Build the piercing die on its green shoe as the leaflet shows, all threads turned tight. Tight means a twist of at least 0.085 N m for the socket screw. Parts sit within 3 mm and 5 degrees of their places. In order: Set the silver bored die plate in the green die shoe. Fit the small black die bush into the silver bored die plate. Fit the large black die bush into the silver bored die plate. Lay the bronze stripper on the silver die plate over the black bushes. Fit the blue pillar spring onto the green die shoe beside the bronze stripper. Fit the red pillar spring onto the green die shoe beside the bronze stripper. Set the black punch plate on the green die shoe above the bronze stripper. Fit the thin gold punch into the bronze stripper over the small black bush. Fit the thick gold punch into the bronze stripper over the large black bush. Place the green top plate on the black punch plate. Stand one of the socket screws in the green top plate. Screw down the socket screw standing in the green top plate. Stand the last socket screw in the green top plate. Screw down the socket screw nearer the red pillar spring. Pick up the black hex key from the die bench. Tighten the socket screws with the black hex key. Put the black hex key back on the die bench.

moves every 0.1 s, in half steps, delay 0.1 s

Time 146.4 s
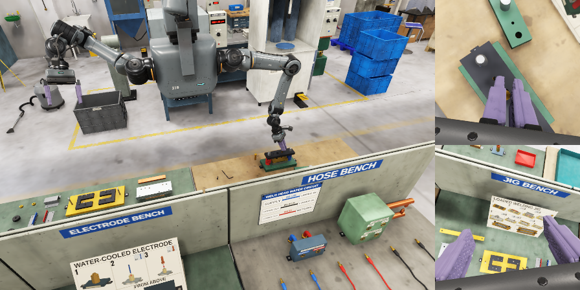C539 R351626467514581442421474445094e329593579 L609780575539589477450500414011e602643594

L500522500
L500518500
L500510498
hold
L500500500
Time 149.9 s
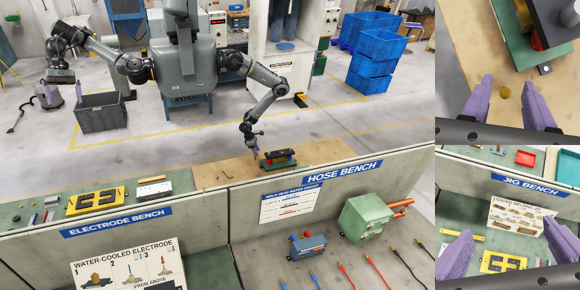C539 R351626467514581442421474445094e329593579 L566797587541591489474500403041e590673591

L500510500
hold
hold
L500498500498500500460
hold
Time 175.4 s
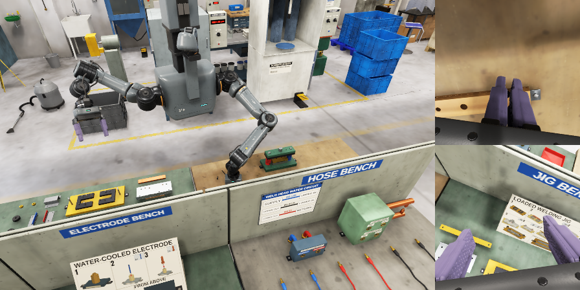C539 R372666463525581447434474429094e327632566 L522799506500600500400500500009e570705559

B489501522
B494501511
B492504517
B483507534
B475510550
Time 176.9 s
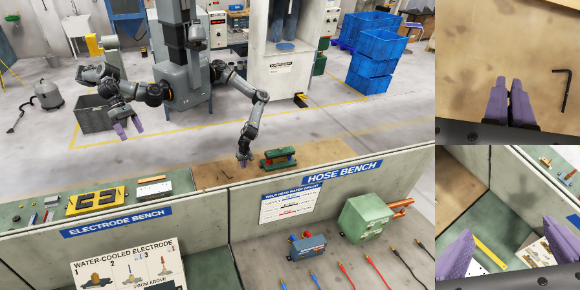C539 R410666466541581457460474412094e335632552 L539799554500600500405500469009e568705617

hold
L500482498494500497500e513482508
L502462496485498494500e526466519
L510436497475496493500e535460543
L518416498469494490500
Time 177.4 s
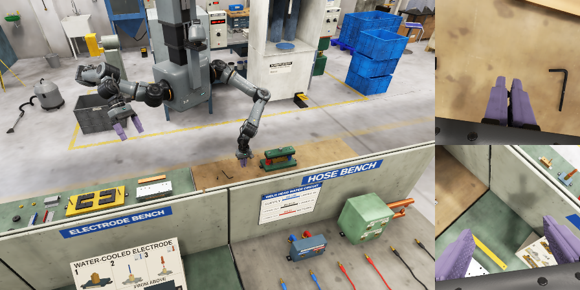C539 R410666466541581457460474412094e335632552 L539793554503600492405500468009e573699622

L532406502463494487500
L546404506460494485500
L565416516460494485500
L580430522460494485500
L591452528460494483500
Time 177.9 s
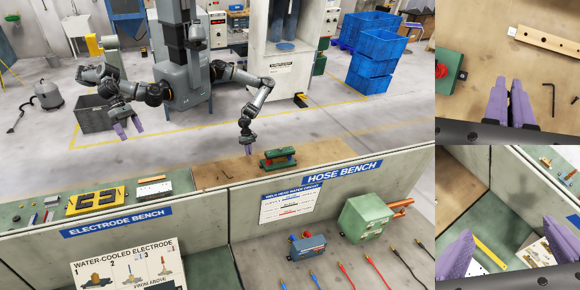C539 R410666466541581457460474412094e335632552 L552769556517589458407500463009e581690651

L597468530458494483500
L603480533458494483500
L608488536458494481500e461494622
L612492536458494479500
L610492538458494479500
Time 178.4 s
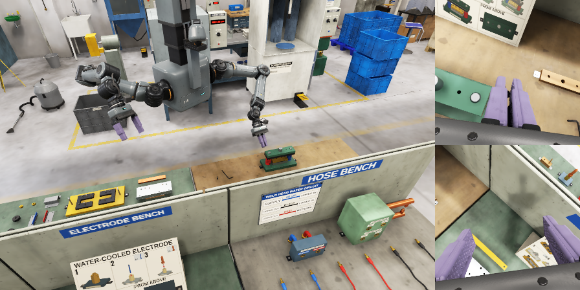C539 R410666467541581457460474412094e335632552 L579762565533564430410499457009e574687685

L610496540459494477500
L608502540459492477500
L602516539461492477500
L590530535463494477500
L560542524470496482500
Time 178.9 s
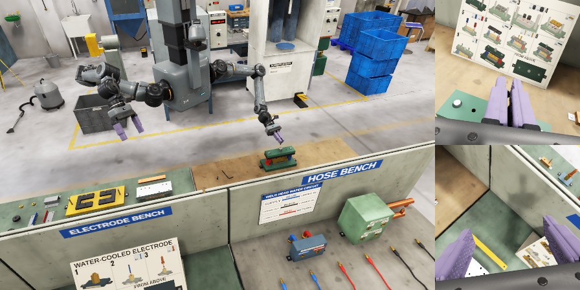C539 R410666467541581457460474412094e335632552 L607762575546527416412500452009e570694687

L529546512479496487500
L511536505489496493500
L504524502
L502512500
hold
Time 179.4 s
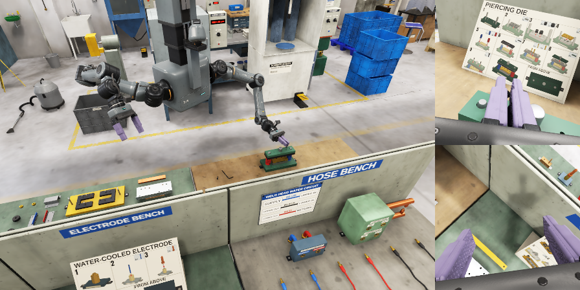C539 R410666466541581457460474412094e335632552 L613771578550511414414500450009e568705681

hold
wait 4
L502500500
hold
hold
hold
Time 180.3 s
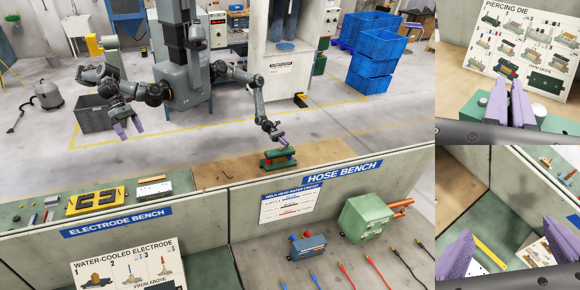C539 R410666466541581457460474412094e335632552 L614771577550511414414500450009e568705681

L498508498
L498516500
L498518500
L500518500
L500518500
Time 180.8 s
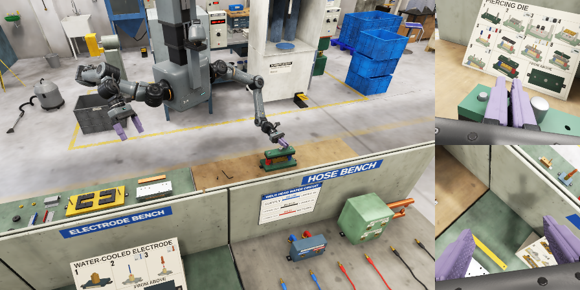C539 R410666467541581457460474412094e335632552 L613775577550511414414500450009e568707680

L500516500e502508486
L500510500
hold
hold
hold
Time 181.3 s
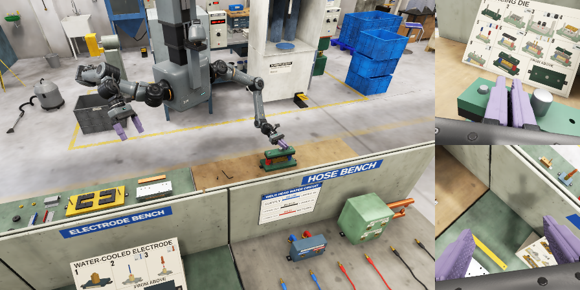C539 R410666467541581457460474412094e335632552 L613777577550511414414501450009e568708678

hold
hold
L500500500500500500510
L500500500500500500506
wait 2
L500500500
hold
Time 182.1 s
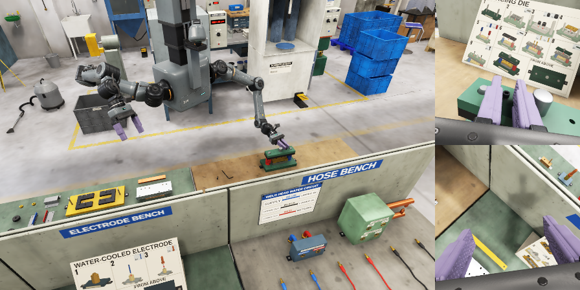C539 R410666466541581457460474412094e335632552 L613777577550511414414501450015e568708678

L502498500506500503500
L502494498515500510500
L504490499528500518500
L502490498545500526500
L500492500555502531500
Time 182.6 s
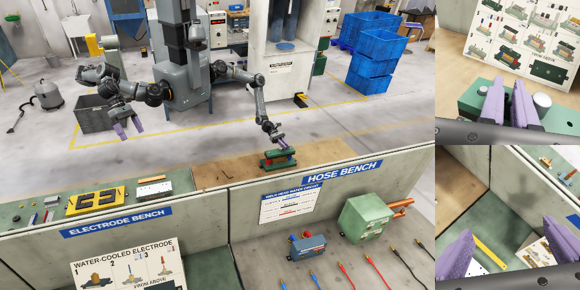C539 R410666466541581457460474412094e335632552 L614776577548530418414500449015e571696683

L498492500556502533500e521424509
L496496500558500535500e529434477
L498498502558496535500e537442442
L500500502560490536500e541452412
L503498504556476537500e538464388
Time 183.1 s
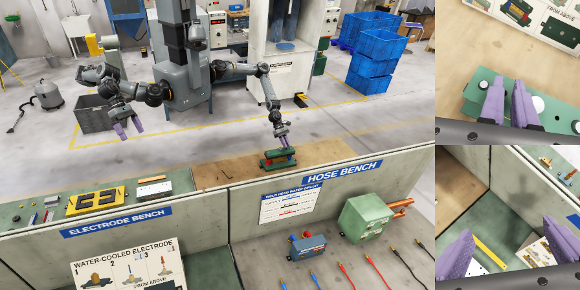C539 R410666467541581457460474412094e335632551 L613775577531579448414499448015e579680674

L501500504548452538500
L502502502538434537500
L498506500530428536500
L496506500524426535500
L496506500516422532500
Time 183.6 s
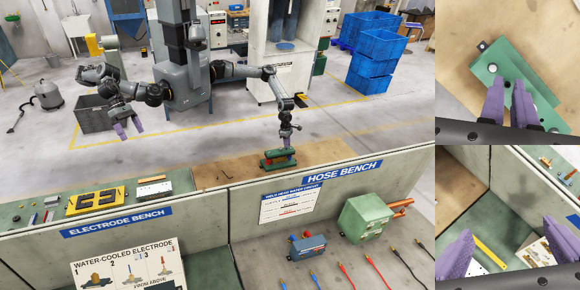C539 R410666466541581457460474412094e335632551 L614775578513599491452499412015e583679646

L496506500509420523500
L496506500503418510500e497510475
L498508500500416502500
L500506500500416500500
L500506500500416500500
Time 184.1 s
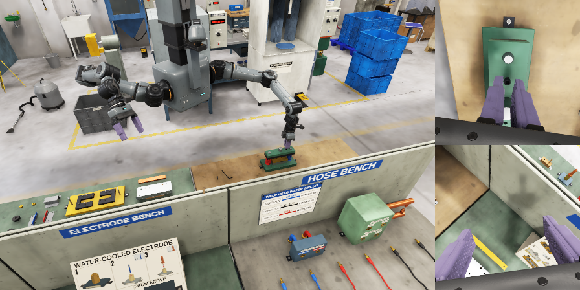C539 R410666467541581457460474412094e335633551 L613777578500600500528500404015e582682640

L500504498500416500500
L500504500500416500500
L500502500500416500500
L500500500500416500500
L500500500500414500500e500498498
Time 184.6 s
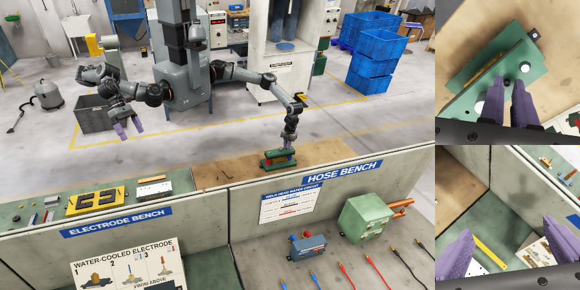C539 R410666466541581457460474412094e335633551 L613777578500600500589500453015e582687640

L500500500500414500500
L500500500500416500500
L500502500500416500500e500496498
L500500500500416500500
L500498498500416500500e500498498
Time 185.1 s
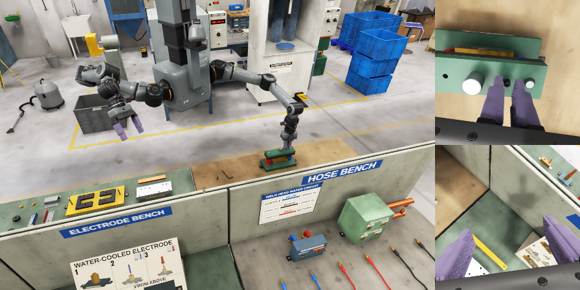C539 R410666467541581457460474412094e335633551 L613778578501600500595499532015e582686639

L498500500500414500500e500498500
L500500500500414500500
L502500500500416500500e500498498
L500500500500418500500
L500498500498424500500e502500502
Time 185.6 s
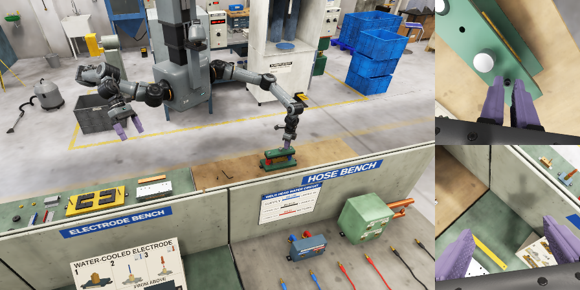C539 R410666467541581457460474412094e335633551 L613778578500600501542499591015e582686639

L500502502500436500500
L500500500500452500500
L500500498500470500500
L500500502500486500500
hold
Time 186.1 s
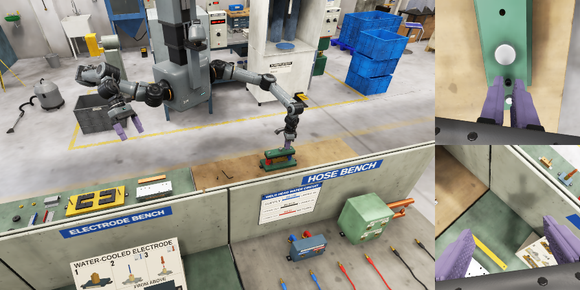C539 R410666466541581457460474412094e335633551 L613777578500600500497500600015e581687639

hold
hold
L500506500500492500500
L500512500500484500500
L500514500500480500500
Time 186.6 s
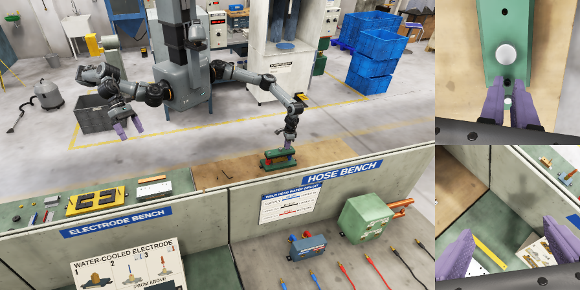C539 R410666466541581457460474412094e335633551 L613778578500600500492500600015e581688639

L500512498500480500500
L500508500500486500500
hold
hold
L500498500500500500485
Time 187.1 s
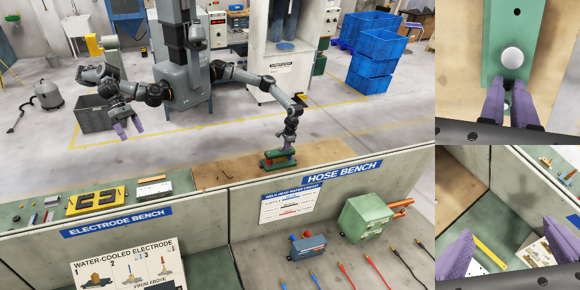C539 R410666466541581457460474412094e335632551 L613780578500600500480500598015e581689639

hold
hold
hold
hold
hold
hold
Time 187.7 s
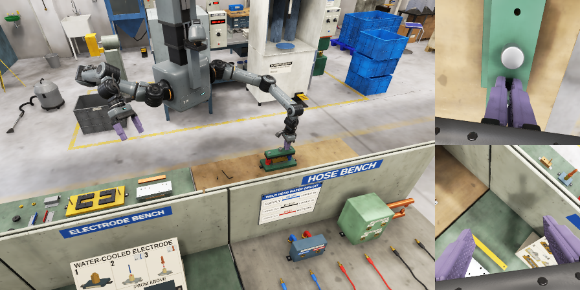C539 R410666466541581457460474412094e335633551 L613780578500600500480500598009e581689639

hold
L500500500500546500500
L500502500500594500500
L500502500500608500500e504480497
L500500500500608500500
L500500500500610500500
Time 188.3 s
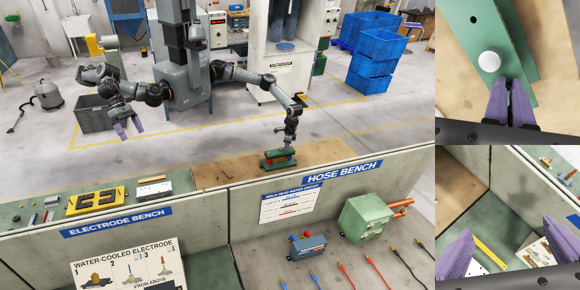C539 R410666466541581457460474412094e335632551 L613780578500600500553500585009e582686638

L500500500500608500500
L500500500500608500500
L500500500500610500500e505478493
L500500500500610500500
L500500500500608500500
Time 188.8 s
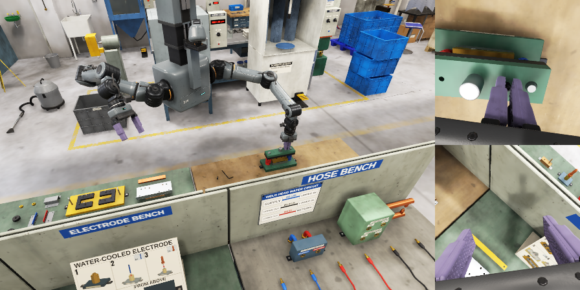C539 R410666466541581457460474412094e335633551 L613780578500600500600500497009e582681638

L500500500500608500500
L500500500500610500500
L500500500500608500500e501474492
L500500500500608500500
L500500500500610500500
